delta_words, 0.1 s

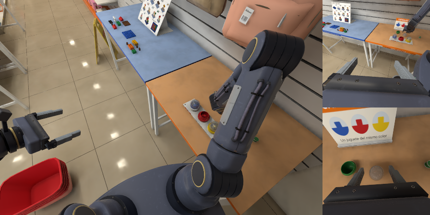R 381 660 456, 59 74 33, 49 0 -87, 73. L -327 435 245, 56 50 66, 74 6 -67, 110. Base. Camera 717, 0 82 58, 100 0 0

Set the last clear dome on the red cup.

R right 6 down 28 away 4 L right 0 tipaway 0 B500500500
